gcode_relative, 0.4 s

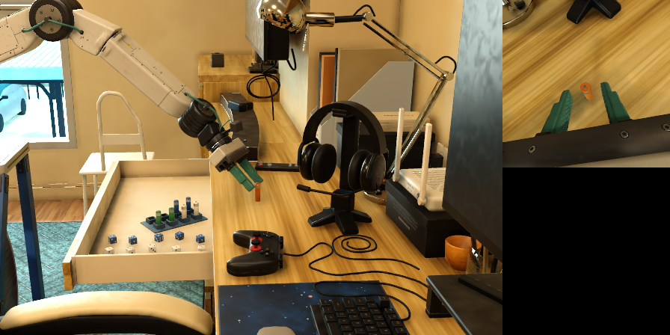R 14 -905 159, -36 -63 -69, -87 50 0, 42. Camera -1417 -785 651, 95 -8 -30, -8 -100 0

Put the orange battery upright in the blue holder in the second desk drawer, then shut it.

G91 G1 X-5.6 Y-8.5 Z-9.6
